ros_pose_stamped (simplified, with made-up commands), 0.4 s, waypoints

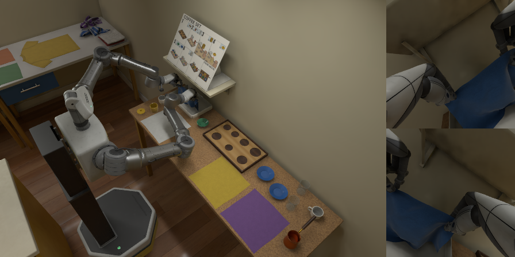R 789 70 116, 54 7 -84, 84 0 54, 0, tips 17 42 136, 18 56 136, 7 48 68, -11 47 60. L 792 244 117, 54 -9 -84, -84 3 -54, 0, tips 18 -48 134, 17 -62 135, 7 -49 68, -11 -47 60. Base. Camera -70 -1057 1360, 40 54 -74, 79 -61 -1
right_pose: {position: {x: 0.7888, y: 0.0703, z: 0.1159}, orientation: {x: 0.673, y: 0.683, z: 0.223, w: 0.177}}
right_gripper: {position: 0.0000}
right_thumb: {thumb_x: 0.0170, thumb_y: 0.0418, thumb_z: 0.1356}
right_index: {index_x: 0.0180, index_y: 0.0559, index_z: 0.1357}
right_middle: {middle_x: 0.0068, middle_y: 0.0485, middle_z: 0.0681}
right_ring: {ring_x: -0.0108, ring_y: 0.0470, ring_z: 0.0602}
left_pose: {position: {x: 0.7924, y: 0.2444, z: 0.1166}, orientation: {x: -0.658, y: 0.698, z: -0.227, w: 0.171}}
left_gripper: {position: 0.0000}
left_thumb: {thumb_x: 0.0181, thumb_y: -0.0478, thumb_z: 0.1341}
left_index: {index_x: 0.0171, index_y: -0.0621, index_z: 0.1353}
left_middle: {middle_x: 0.0072, middle_y: -0.0487, middle_z: 0.0676}
left_ring: {ring_x: -0.0108, ring_y: -0.0469, ring_z: 0.0604}
base: {forward: 0.0000, left: 0.0000, turn_left: 0.000}

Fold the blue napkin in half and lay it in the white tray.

right_pose: {position: {x: 0.8115, y: 0.0706, z: 0.0939}, orientation: {x: 0.672, y: 0.684, z: 0.223, w: 0.178}}
right_thumb: {thumb_x: 0.0189, thumb_y: 0.0617, thumb_z: 0.1289}
right_index: {index_x: 0.0204, index_y: 0.0394, index_z: 0.1290}
right_middle: {middle_x: 0.0068, middle_y: 0.0485, middle_z: 0.0680}
right_ring: {ring_x: -0.0107, ring_y: 0.0463, ring_z: 0.0603}
left_pose: {position: {x: 0.8146, y: 0.2447, z: 0.0929}, orientation: {x: -0.659, y: 0.697, z: -0.225, w: 0.170}}
left_thumb: {thumb_x: 0.0191, thumb_y: -0.0612, thumb_z: 0.1285}
left_index: {index_x: 0.0198, index_y: -0.0473, index_z: 0.1298}
left_middle: {middle_x: 0.0072, middle_y: -0.0487, middle_z: 0.0675}
left_ring: {ring_x: -0.0108, ring_y: -0.0470, ring_z: 0.0604}
base: {forward: -0.0005, left: 0.0002, turn_left: 0.000}
